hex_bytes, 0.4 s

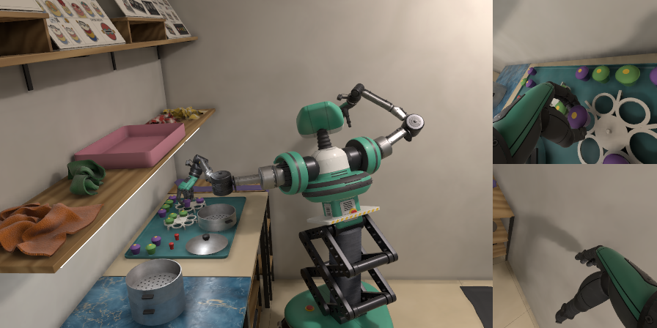R 502 541 2257, 0 100 1, -41 -1 91, 96, tips 15 -12 123, 21 106 124, 4 106 125, -13 107 122, -28 104 102. L -377 822 1969, 0 100 0, 76 0 65, 35, tips 15 -20 124, 24 -71 125, 7 -70 125, -10 -43 56, -22 -42 51. Base. Camera 885, -2 31 95, 100 8 0

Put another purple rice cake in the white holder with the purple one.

8008008008008008000008008008008008008008008008008008008008008008007EE8059297F681B81BC8A8048298078007EB80B8027EF80C800800800800800800800800800
